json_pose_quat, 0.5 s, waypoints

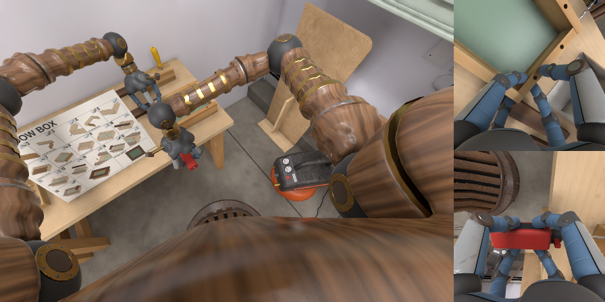R 435 82 40, -4 -3 -100, 91 -42 -3, 49, tips 0 -38 177, 29 -9 175, -9 31 174, -37 3 177. L 722 188 66, -36 -14 -92, -87 -31 39, 75, tips 0 40 178, 17 -3 182, 0 -55 180, -16 -3 182. Base. Camera 92 -16 747, 41 -11 -91, -26 -97 0
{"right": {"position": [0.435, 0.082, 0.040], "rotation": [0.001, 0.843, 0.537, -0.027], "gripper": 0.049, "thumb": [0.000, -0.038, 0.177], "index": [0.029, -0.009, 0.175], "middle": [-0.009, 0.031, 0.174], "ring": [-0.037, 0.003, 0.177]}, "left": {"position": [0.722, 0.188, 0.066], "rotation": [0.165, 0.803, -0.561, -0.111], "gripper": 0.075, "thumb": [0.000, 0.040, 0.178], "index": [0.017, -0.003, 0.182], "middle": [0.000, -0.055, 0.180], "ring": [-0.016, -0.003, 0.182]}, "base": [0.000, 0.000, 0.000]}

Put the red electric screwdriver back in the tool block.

{"right": {"position": [0.445, 0.086, 0.042], "rotation": [-0.004, 0.845, 0.535, -0.024], "gripper": 0.034, "thumb": [0.002, -0.006, 0.160], "index": [-0.008, 0.000, 0.150], "middle": [-0.001, -0.004, 0.151], "ring": [0.008, 0.000, 0.149]}, "left": {"position": [0.716, 0.188, 0.045], "rotation": [0.145, 0.810, -0.559, -0.100], "gripper": 0.078, "thumb": [0.000, 0.054, 0.184], "index": [-0.001, -0.006, 0.172], "middle": [0.000, -0.044, 0.178], "ring": [-0.001, -0.004, 0.174]}}
